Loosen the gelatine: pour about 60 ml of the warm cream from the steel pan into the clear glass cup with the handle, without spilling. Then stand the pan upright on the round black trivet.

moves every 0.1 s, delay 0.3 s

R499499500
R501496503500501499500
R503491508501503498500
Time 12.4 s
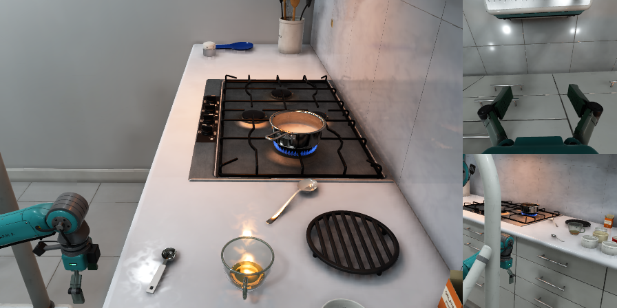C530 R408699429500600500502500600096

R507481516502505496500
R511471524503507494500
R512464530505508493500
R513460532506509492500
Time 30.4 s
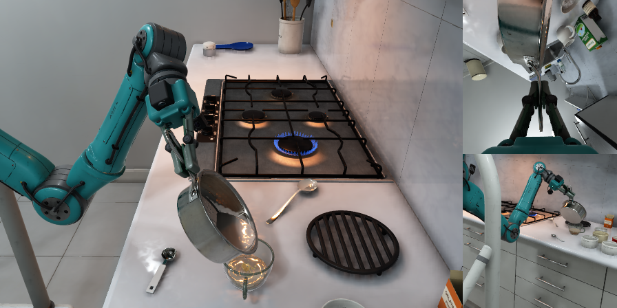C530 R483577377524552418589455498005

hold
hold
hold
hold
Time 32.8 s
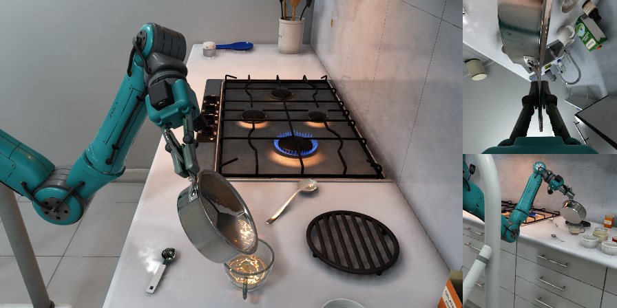C530 R483577377524552418589455498005

hold
hold
hold
hold
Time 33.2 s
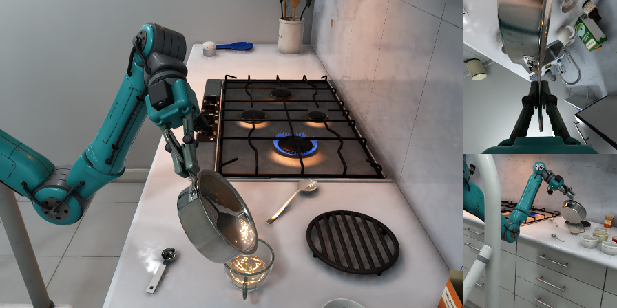C530 R483577377524552418589455498005

hold
hold
hold
hold
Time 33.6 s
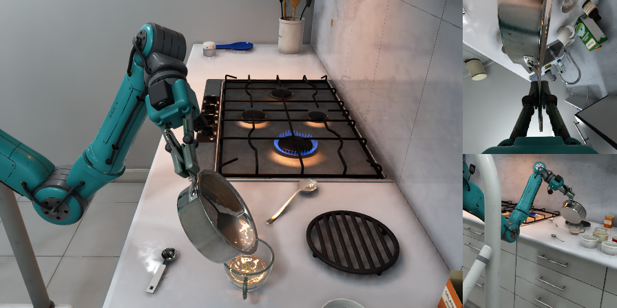C530 R483577377524552418589455498005

hold
hold
hold
hold
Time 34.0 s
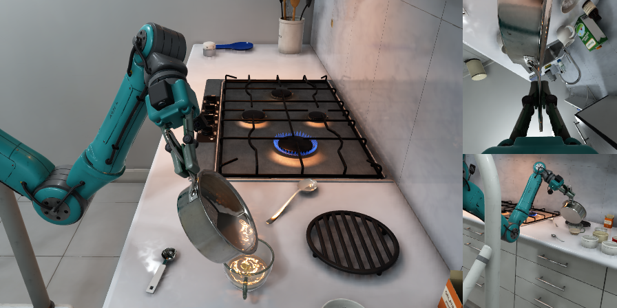C530 R483577377524552418589455498005

hold
hold
hold
hold
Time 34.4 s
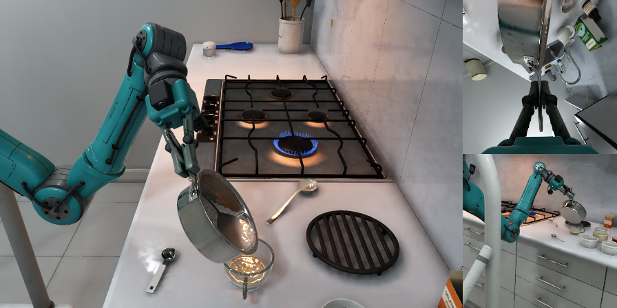C530 R483577377524552418589455498005

hold
hold
hold
hold
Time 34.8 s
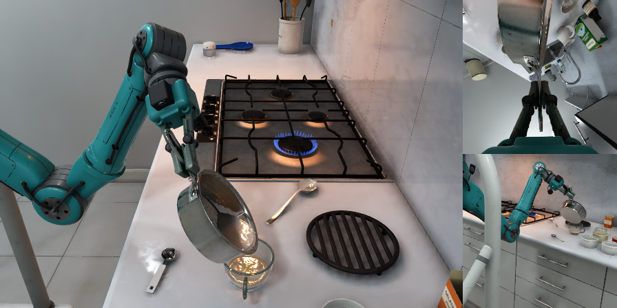C530 R483577377524552418589455498005

hold
hold
hold
hold
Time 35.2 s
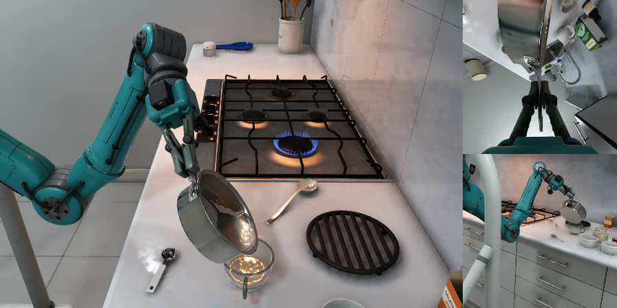C530 R483577377524552418589455498005

hold
hold
hold
hold
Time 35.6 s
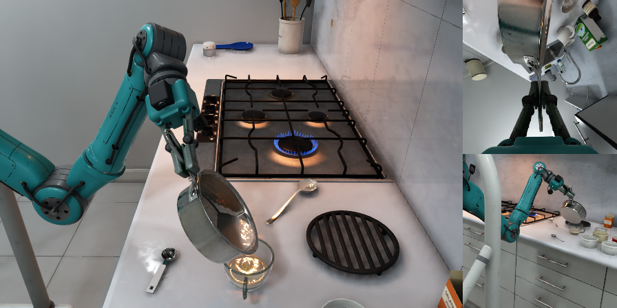C530 R483577377524552418589455498005

hold
hold
hold
hold
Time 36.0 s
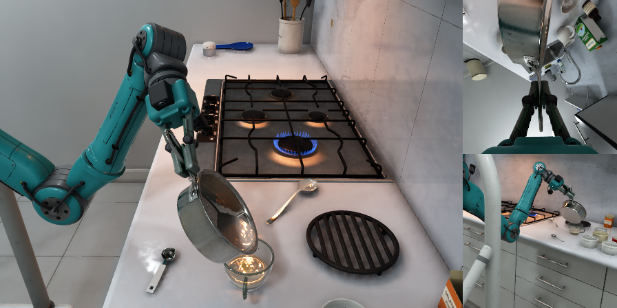C530 R483577377524552418589455498005

hold
hold
hold
hold
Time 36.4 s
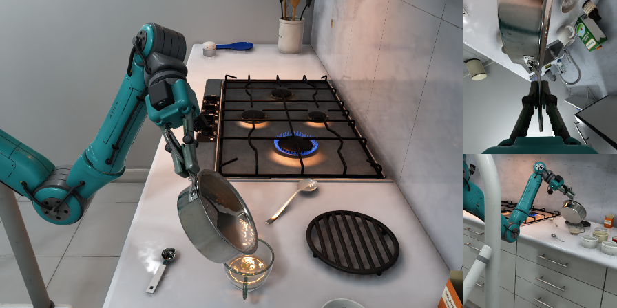C530 R483577377524552418589455498005

hold
hold
hold
hold
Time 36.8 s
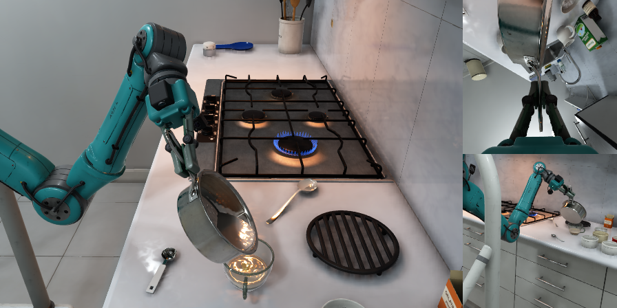C530 R483577377524552418589455498005

hold
hold
hold
hold
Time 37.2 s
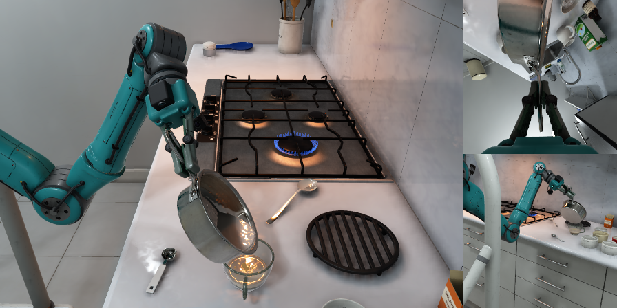C530 R483577377524552418589455498005

hold
hold
hold
hold
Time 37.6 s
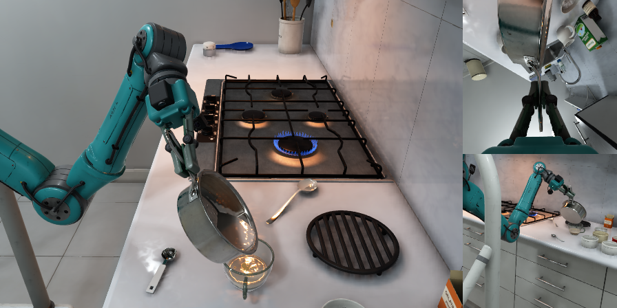C530 R483577377524552418589455498005

hold
hold
hold
hold
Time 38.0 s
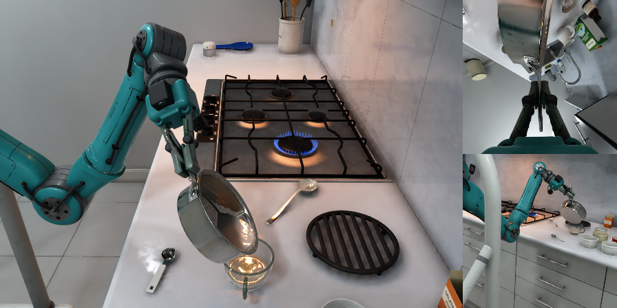C530 R483577377524552418589455498005

hold
hold
hold
hold
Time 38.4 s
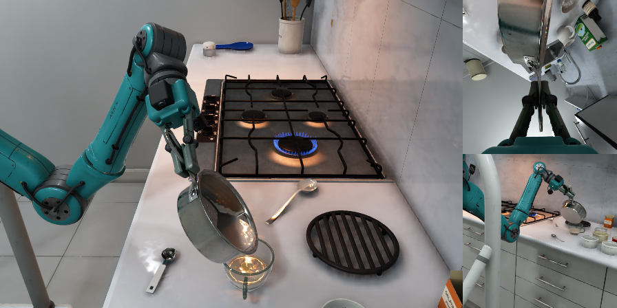C530 R483577377524552418589455498005

hold
hold
hold
hold
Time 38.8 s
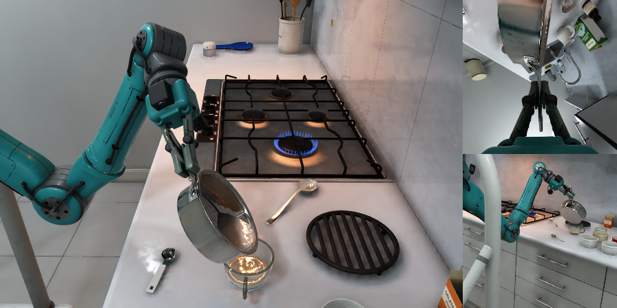C530 R483577377524552418589455498005

hold
R501497500500500501500
R503496500500500503500
R504496500500500503500
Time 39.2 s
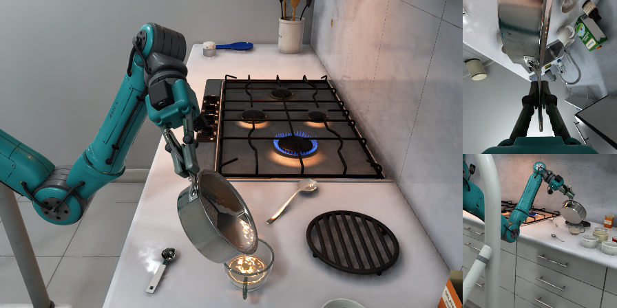C530 R483577377524552418589455498005

R504496501500500503500
R504496501500500503500
R504496500500499503500
R504496500500499503500
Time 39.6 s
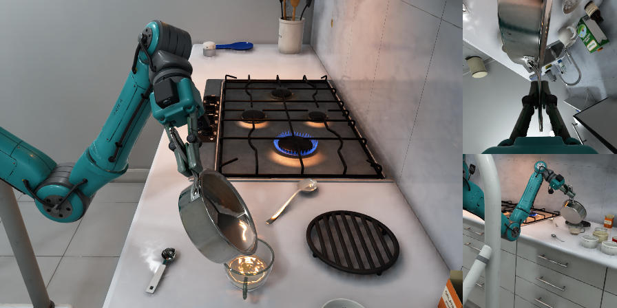C530 R484577377522553418591458498005

R504497500500500503500
R504497500500500503500
R503497500
R497498500500500498500
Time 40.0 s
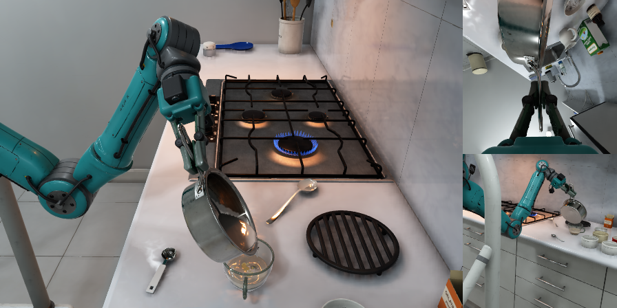C530 R486576377519554418593464498005

R490500500500500494500
R483503500500500489500
R478506500500500485500
R477508500500500483500
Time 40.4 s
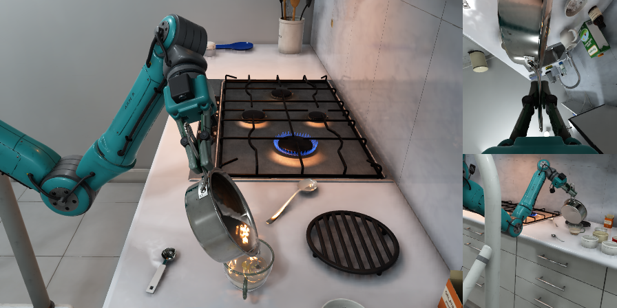C530 R488575377518555418594466498005

R478510500500501483500
R479511500499501483500
R481512501499500484500
R484513501500500486500
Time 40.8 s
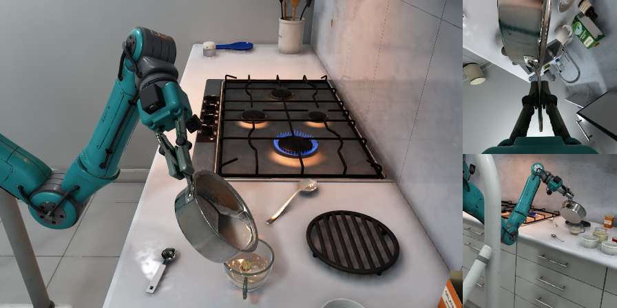C530 R480579377530550418585447499005

R486513500500501486500
R487513500500501486500
R489513501500500486500
R498513504500501487500
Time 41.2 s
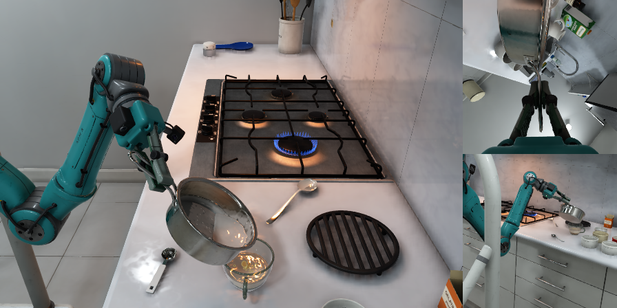C530 R472585377540540418570428499005

R509513508499502488500
R523510513499503490500
R534506518499504492500
R541505521500505493500
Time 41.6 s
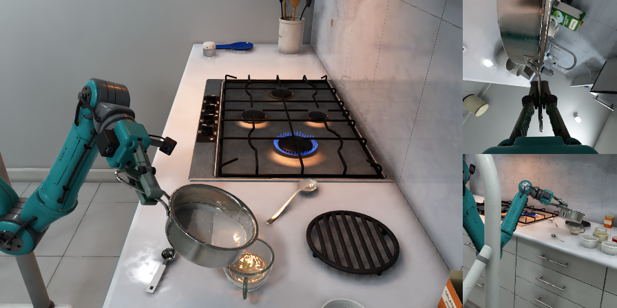C530 R469591378547531417553415498005

R545505523500505493500
R546505523499505492500
R546506523499504492500
R546506523500504493500
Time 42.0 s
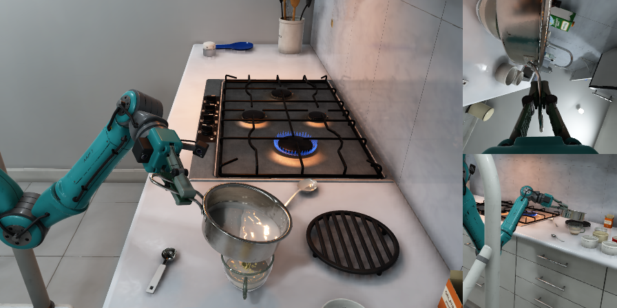C530 R480595384545524414543410497005

R547505522500504493500
R547505522499504492500
R545507521499504492500
R541512519500503494500
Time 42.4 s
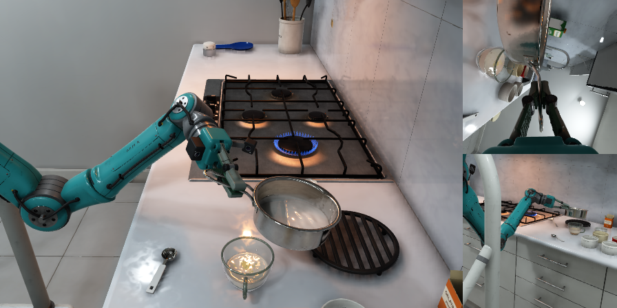C530 R504599395538518409532405495005

R535517515500502495500
R523524510500501496500
R512528505
R506527502501500499500
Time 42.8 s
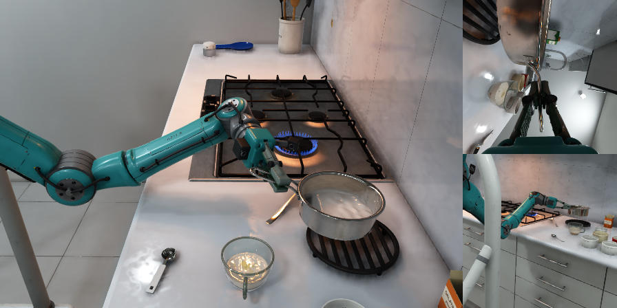C530 R525604404533513406522403495005

R503521500
R500513500
R499506500
R499502500
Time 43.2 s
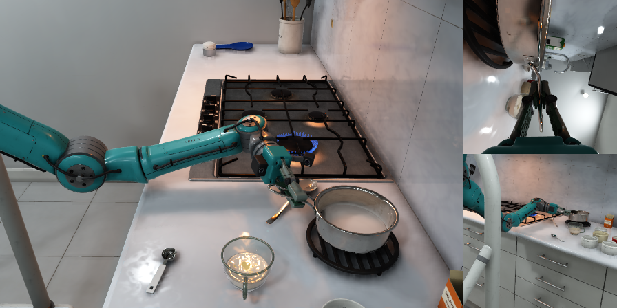C530 R532616407532512406520402494005

hold
hold
R499500499500500500526
hold
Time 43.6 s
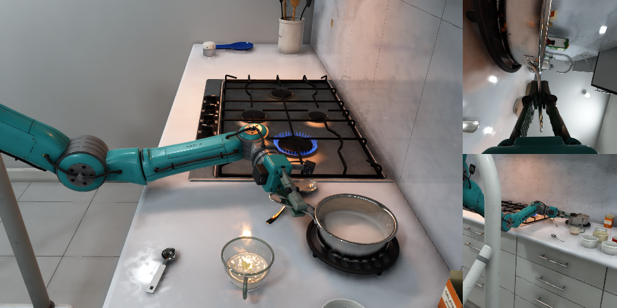C530 R533621407532512406519402494005

hold
hold
hold
hold
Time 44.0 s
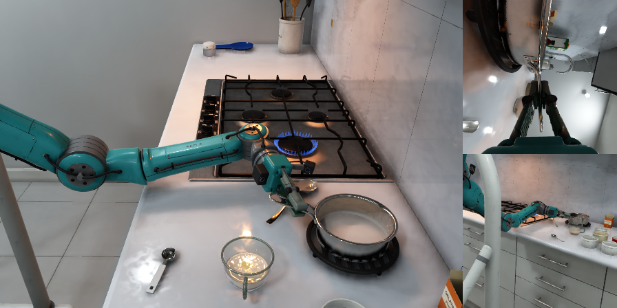C530 R533621407532512406519402494006

R498498501
R496497506
R494496514500500500506
R490496526
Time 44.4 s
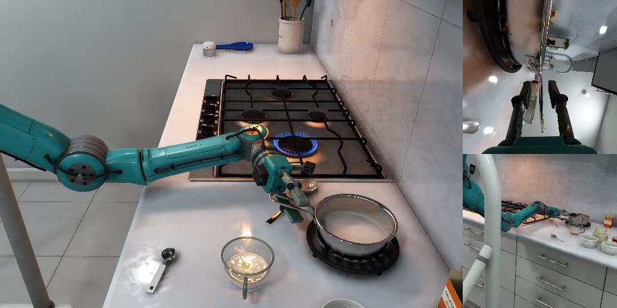C530 R533621407532512406519402494032

R486493536500500500515
R484485542
R484478541500500499522
R486472537
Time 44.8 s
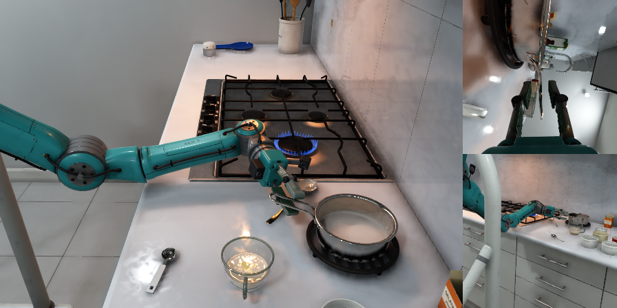C530 R531620412532512406519402494032

R488469531500500500504
R491475522
R494485513
R497492505
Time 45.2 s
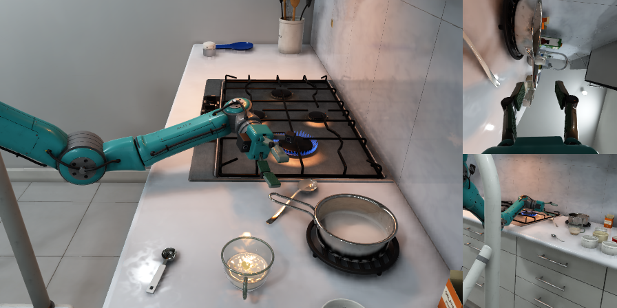C530 R525613430533512406519402494056

hold
hold
R499499499
hold
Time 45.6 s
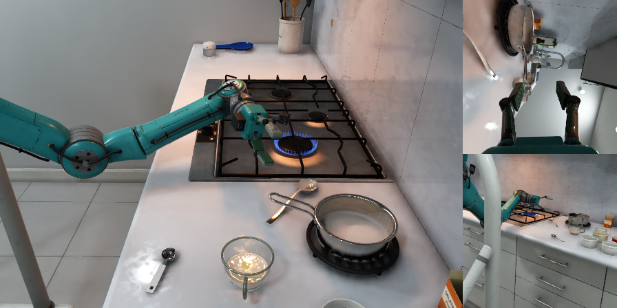C530 R522604439533512406519402494060

hold
hold
hold
hold
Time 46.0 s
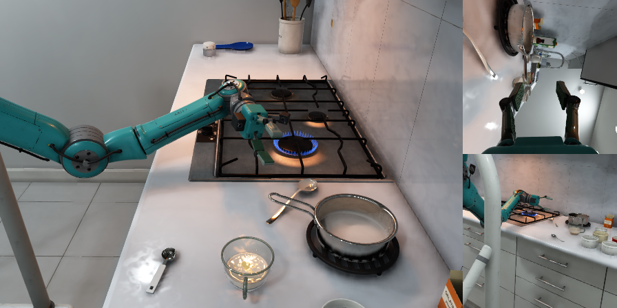C530 R522604439532512406519402494060

hold
hold
hold
hold
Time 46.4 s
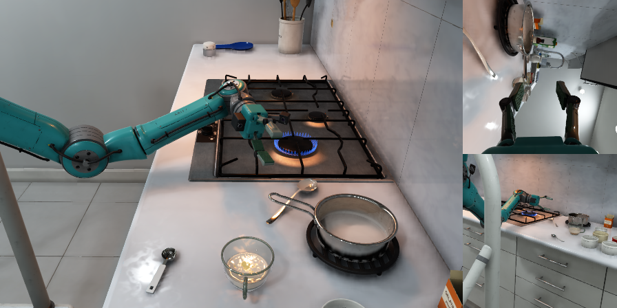C530 R522604439532512406519402494060

hold
hold
hold
hold
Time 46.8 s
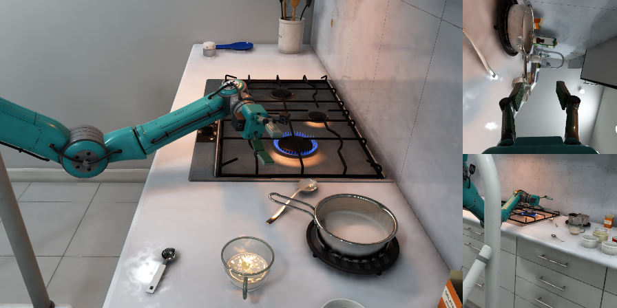C530 R522604439532512406519402494060

hold
hold
hold
hold
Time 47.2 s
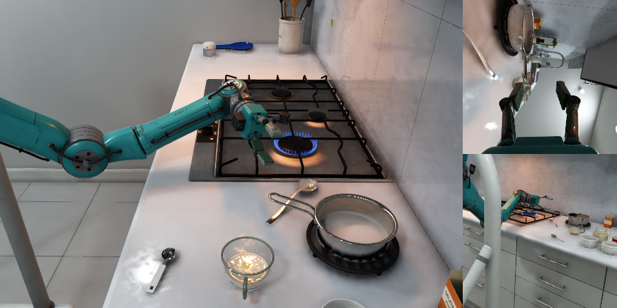C530 R522604439532512406519402494060

hold
hold
